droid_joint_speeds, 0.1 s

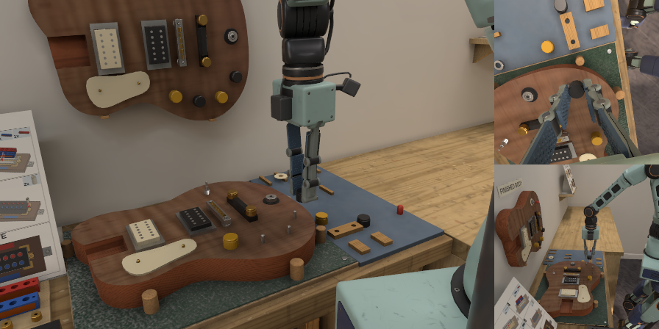R joints -61 23 -50 123 24 44 67, 403 115 124, 1 -1 -100, -95 -32 -1, 24. Torso joints 392. Base. Camera -209 281 412, 93 -11 -36, -13 -99 -5

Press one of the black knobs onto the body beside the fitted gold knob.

[-0.59, -0.11, 0.03, 0.14, -0.09, -0.09, 0.65, 0.89, 0.000, 0.000, 0.000, 0.00]
